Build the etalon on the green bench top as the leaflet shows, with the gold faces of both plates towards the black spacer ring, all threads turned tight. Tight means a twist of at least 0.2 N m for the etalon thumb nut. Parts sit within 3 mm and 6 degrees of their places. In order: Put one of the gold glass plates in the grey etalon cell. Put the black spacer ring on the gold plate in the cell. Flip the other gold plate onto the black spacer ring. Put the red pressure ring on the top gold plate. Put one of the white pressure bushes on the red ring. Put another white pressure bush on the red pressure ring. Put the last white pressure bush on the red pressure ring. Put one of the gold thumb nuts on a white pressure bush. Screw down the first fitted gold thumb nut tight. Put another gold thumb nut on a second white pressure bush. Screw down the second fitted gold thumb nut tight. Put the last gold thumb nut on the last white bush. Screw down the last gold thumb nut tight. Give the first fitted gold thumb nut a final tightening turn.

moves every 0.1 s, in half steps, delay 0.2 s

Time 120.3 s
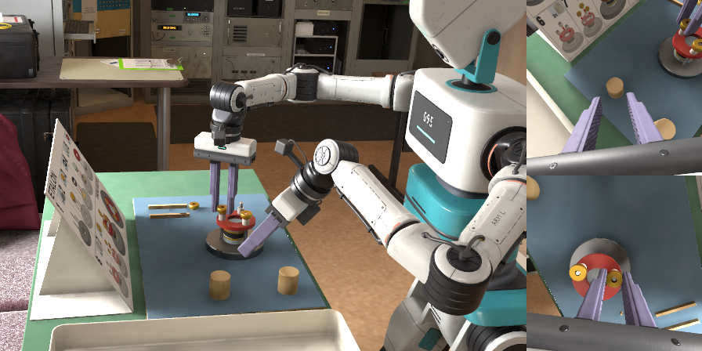C522 R489663592500600500411500546025e532602654 L504653534448582526545500589041e579618456

R500500500500608500500
R500500500500608500500
R502500500500606500500
R502500500500606500500
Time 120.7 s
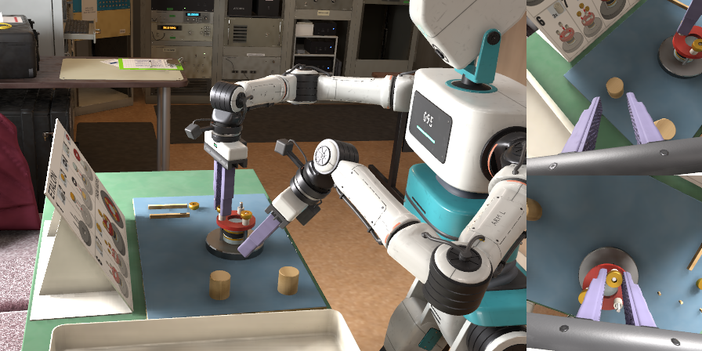C522 R489663592500600500473500596025e532603654 L504653534448582526545500589041e579618456

R502500500500606500500
R500500500500606500500
R500500500500608500500e500496500
R500500500500608500500
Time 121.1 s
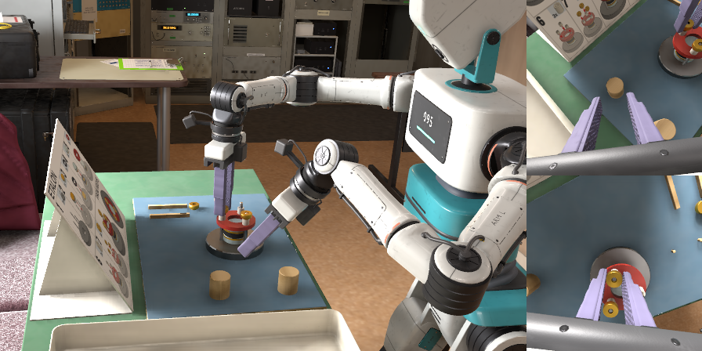C522 R489663592500600500552500586025e532604653 L504653534448582526545500589041e579618456

R500500500500606500500
R500500500500606500500
R500500498500608500500
R500500498500600500510
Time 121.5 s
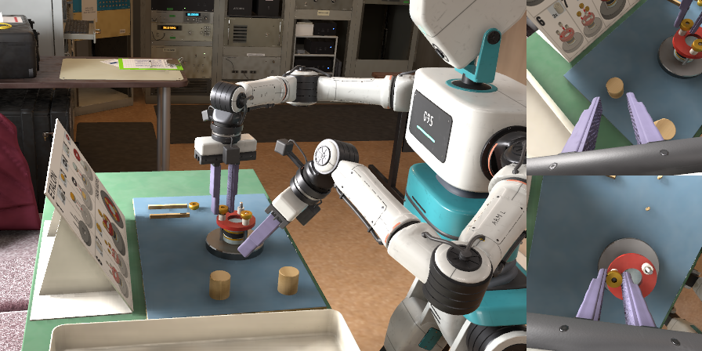C522 R489663592500600500595500530025e532604653 L504653534448582526545500589041e579618456

R500500500500560500500
R500500500500520500500
hold
R500500500500492500500
